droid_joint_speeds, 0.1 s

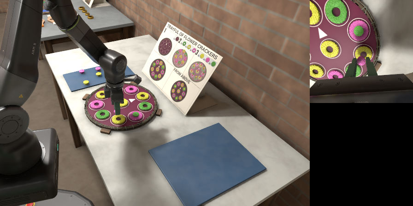R joints -35 38 108 0 34 36, 411 170 68, 0 0 -100, -2 -100 0, 24. Torso joints 465. Base. Camera 331 -606 739, 23 74 -63, 96 -26 4

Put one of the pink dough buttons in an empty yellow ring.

[0.08, 0.06, 0.00, 0.05, -0.06, -0.17, 0.79, 0.000, 0.000, 0.000, 0.00]
